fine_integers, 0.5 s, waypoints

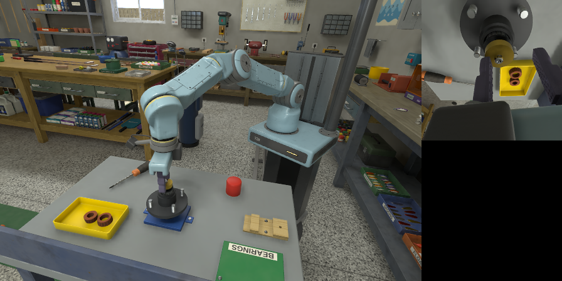R 760 43 140, 1 0 -100, 71 71 1, 46. Camera 1024 470 505, -63 -63 -46, -72 70 3
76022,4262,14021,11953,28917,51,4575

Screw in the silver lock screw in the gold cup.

76309,4563,13853,11962,28959,-65,1770
